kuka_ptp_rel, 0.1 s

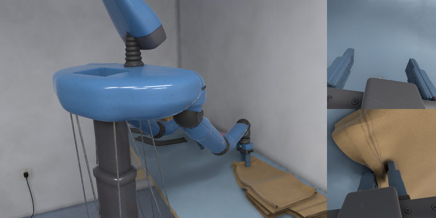R joints -5 44 52 -8 -102 33, 658 -196 16, -8 -15 -99, -48 -86 17, 24. L joints -3 44 56 35 -100 -86, 664 63 69, -5 -56 -83, -100 9 0, 93. Torso joints 627. Base. Camera -759 -823 788, 73 63 -28, 64 -76 -5

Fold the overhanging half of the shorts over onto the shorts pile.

R: PTP_REL {A1 -0.03, A2 0.37, A3 -0.82, A4 -0.31, A5 -0.11, A6 0.03}
R: GRIP(16.7)
